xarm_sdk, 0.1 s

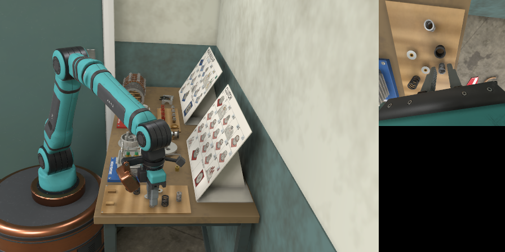R 422 -718 29, 0 0 -100, 18 -98 0, 27. Camera 265 -1710 776, 23 87 -44, 97 -22 7
arm.set_servo_cartesian([422.2, -718.0, 29.1, 179.8, -0.2, 10.3])
arm.set_gripper_position(207)

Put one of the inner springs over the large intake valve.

arm.set_servo_cartesian([421.9, -718.1, 29.5, 179.8, -0.2, 10.3])
arm.set_gripper_position(99)
